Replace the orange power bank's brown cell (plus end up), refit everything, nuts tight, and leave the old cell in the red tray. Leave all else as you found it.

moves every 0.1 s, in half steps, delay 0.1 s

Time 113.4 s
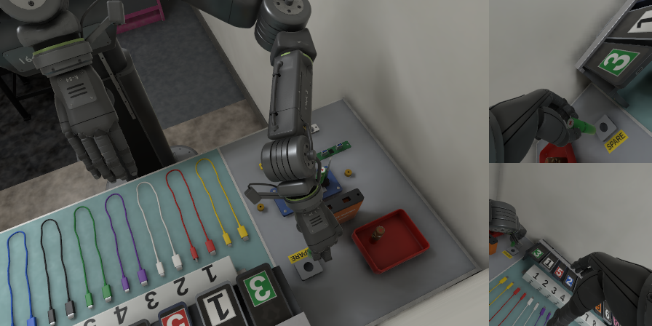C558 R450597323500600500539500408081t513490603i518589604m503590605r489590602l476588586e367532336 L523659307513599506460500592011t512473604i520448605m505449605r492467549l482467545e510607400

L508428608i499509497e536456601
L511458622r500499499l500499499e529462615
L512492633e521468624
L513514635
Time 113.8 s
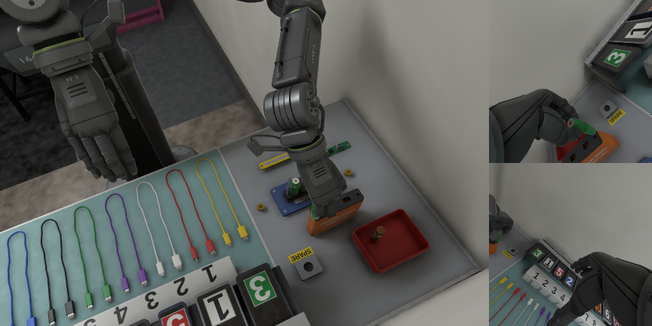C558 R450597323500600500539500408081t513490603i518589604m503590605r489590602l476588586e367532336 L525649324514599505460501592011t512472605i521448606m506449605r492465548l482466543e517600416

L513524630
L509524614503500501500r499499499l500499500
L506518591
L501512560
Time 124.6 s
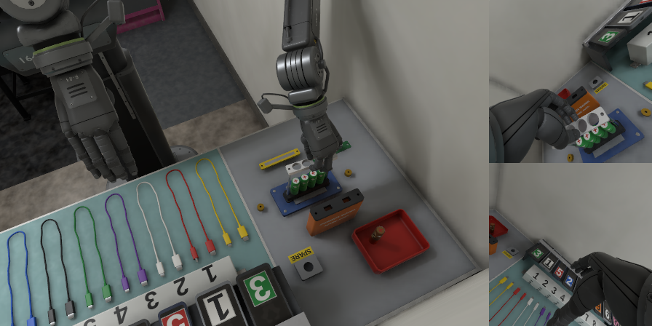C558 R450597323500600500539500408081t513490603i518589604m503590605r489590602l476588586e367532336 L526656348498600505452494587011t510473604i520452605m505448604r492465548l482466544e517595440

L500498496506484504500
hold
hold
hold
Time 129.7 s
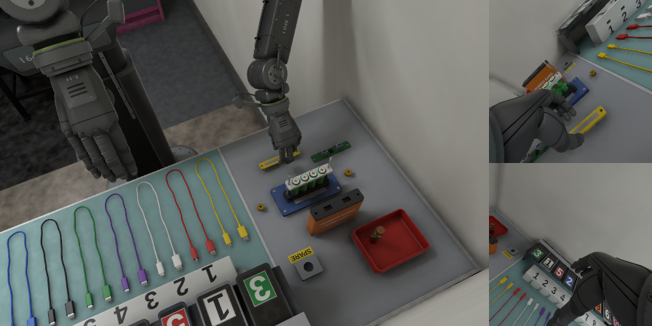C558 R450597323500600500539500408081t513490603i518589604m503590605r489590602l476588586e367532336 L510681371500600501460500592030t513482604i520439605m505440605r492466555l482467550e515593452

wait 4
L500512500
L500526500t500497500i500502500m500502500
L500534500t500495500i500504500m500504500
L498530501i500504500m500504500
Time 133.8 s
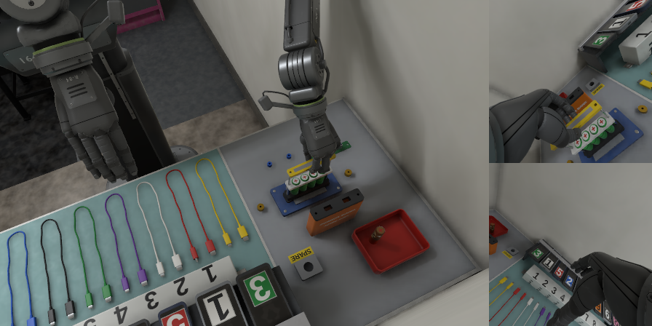C558 R450597323500600500539500408081t513490603i518589604m503590605r489590602l476588586e367532336 L526658348501600500461500592013t513473604i520447605m504448605r492465547l482465543e517594443

L497512504
hold
hold
hold
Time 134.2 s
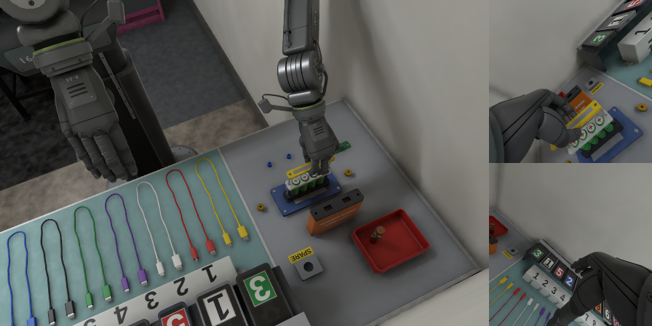C558 R450597323500600500539500408081t513490603i518589604m503590605r489590602l476588586e367532336 L525660349501600499461501592013t513473604i520447605m504448605r492465547l482465543e517595443

hold
L498512501
L498526501
L498538501
L496540502
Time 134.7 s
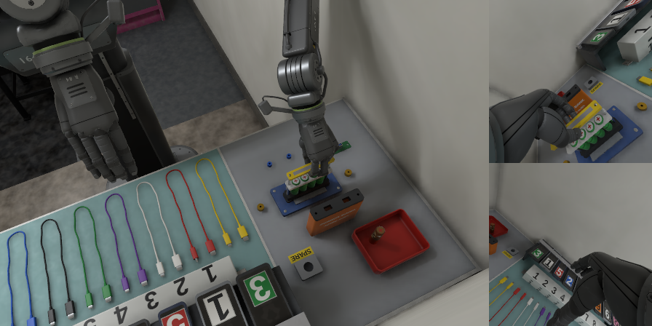C558 R450597323500600500539500408081t513490603i518589604m503590605r489590602l476588586e367532336 L526662349501600499461501592013t513473604i520447605m504448605r492465547l482465543e517595443

L496536502
L496528502t500488497i499507498m500507498r500499500
Lt500496499i500502499m500502499
Lt500501500i500499500m500499500r500501500
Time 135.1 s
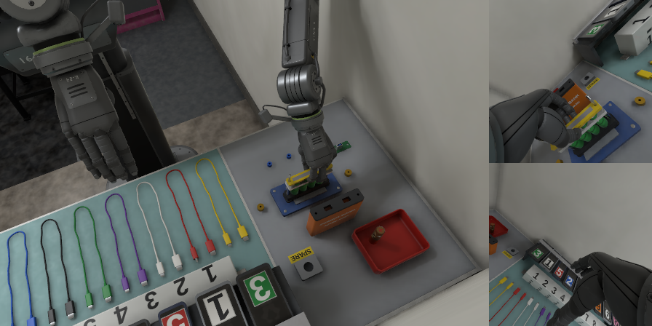C558 R450597323500600500539500408081t513490603i518589604m503590605r489590602l476588586e367532336 L526668349501600499461501592013t513473604i520447605m504448605r492465547l482465543e517598441

Li500498500m500498500r500501500
Lt500501500i500498500m500498500
Lt500502500i500497500m500497500
Lt500506500i500495500m500495500r500500501l500500501
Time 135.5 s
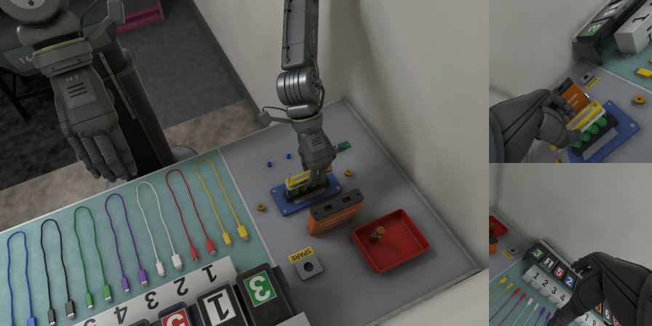C558 R450597323500600500539500408081t513490603i518589604m503590605r489590602l476588586e367532336 L525669349501600499461501592017t513475604i520445605m505446605r492465547l482465543e517598441

Lt500506500i500495500m500495500l501502502
Lr500501505l500502505
Li500498500m501498500r500501504
L498492501t500501500l500500503
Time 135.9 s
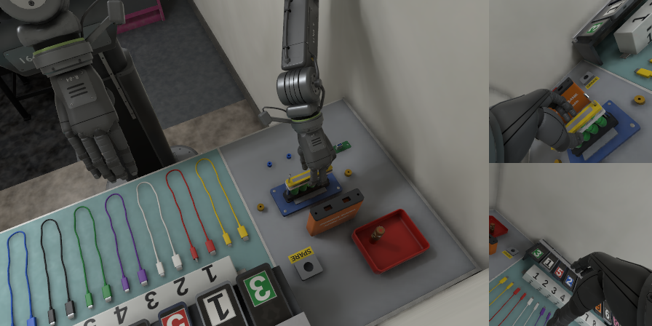C558 R450597323500600500539500408081t513490603i518589604m503590605r489590602l476588586e367532336 L525669349501600499461501592028t512481604i520440605m505441605r492466549l482467545e517598441

L498476501r500500502l501500502
L491454505
L472438521r500500502
L449436542t500498500i500503500m500503500r500500502l500500501
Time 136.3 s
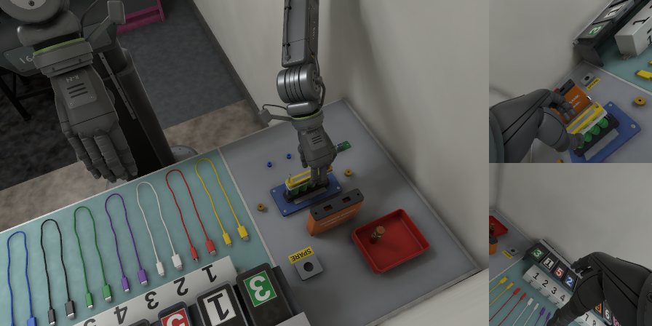C558 R450597323500600500539500408081t513490603i518589604m503590605r489590602l476588586e367532336 L525667349501600499461501592029t512482604i520440605m506440605r492466553l482467549e517597442

L425456565503500501500t500496500i500501500m500502500
L415486575t501490498i500504499m500504499r500500499l500499499
L421534569503498501500t500498500i500501500m500501500r500500501l500499500
L434576556t501493499i500504500m500504499r500500499l500500499
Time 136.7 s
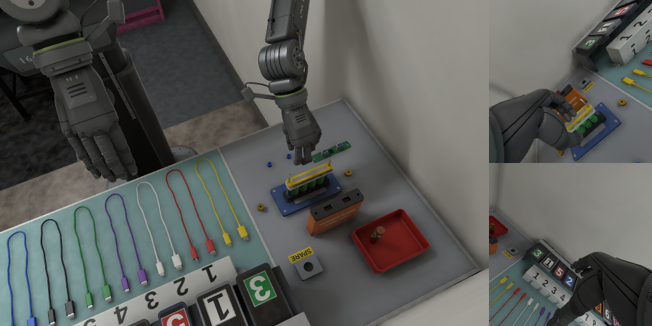C558 R450597323500600500539500408081t513490603i518589604m503590605r489590602l476588586e367532336 L516659357501600499461501592023t513478604i520442605m506442605r492466555l482467550e515591450

L450604543t500504501i500500501m500499501r500500501l500500501
L459610534501500502500
L469594527
L476572519i500499500
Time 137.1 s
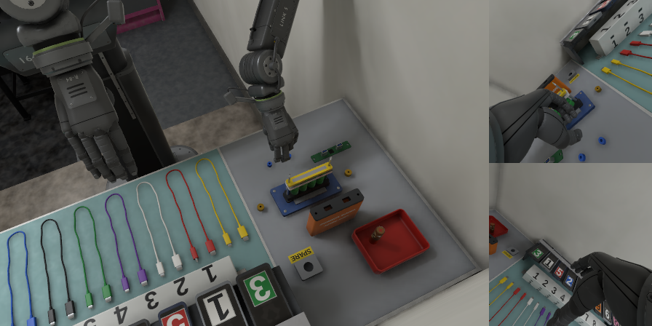C558 R450597323500600500539500408081t513490603i518589604m503590605r489590602l476588586e367533336 L507673365501600500460500592021t513477604i520443605m506443605r492466555l482467550e515593451

L484542513
hold
hold
hold
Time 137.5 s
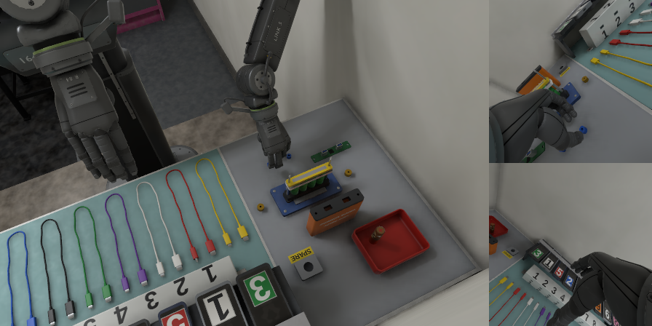C558 R450597323500600500539500408081t513490603i518589604m503590605r489590602l476588586e367532336 L504683368501600500460500592024t513479604i520442605m506442606r492466555l482467550e515597449

hold
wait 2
L498512501
L499526503t500497500i500503500m500504500
L499532503t500495500i500506500m500506500
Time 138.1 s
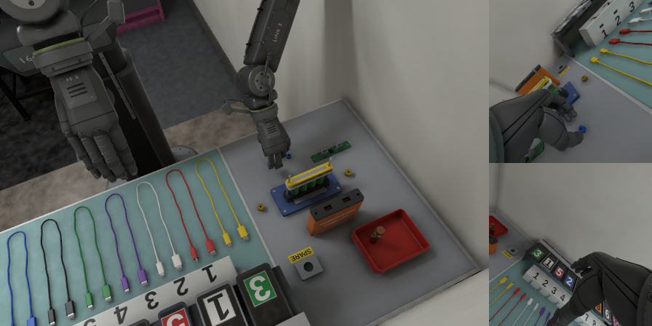C558 R450597323500600500539500408081t513490603i518589604m503590605r489590602l476588586e367532336 L504684368501600500460500592024t513479604i520442605m506442606r492466555l482467550e515597449

L498528501
L498518501t500496500i500506500m500506500
Lt500496500i500506500m500506500
Lt500496500i500506500m500506500
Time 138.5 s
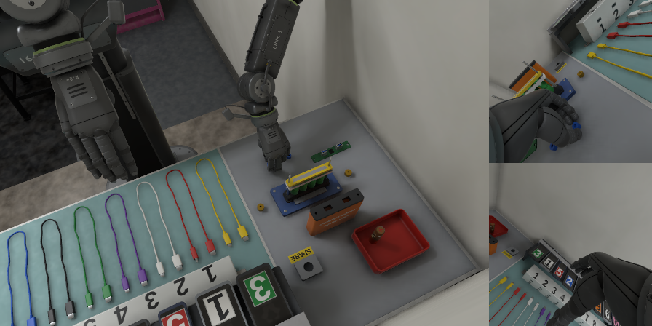C558 R450597323500600500539500408081t513490603i518589604m503590605r489590602l476588586e367532336 L504688368501600500460500592012t513474604i520449606m506449606r492466555l482467550e515600447

Lt500496500i500506500m500506500
Lt499500500i500507499m500507499
Lt500496499i499503499m499503498
Lt501490497i499503498m499504497r500500498l500500498
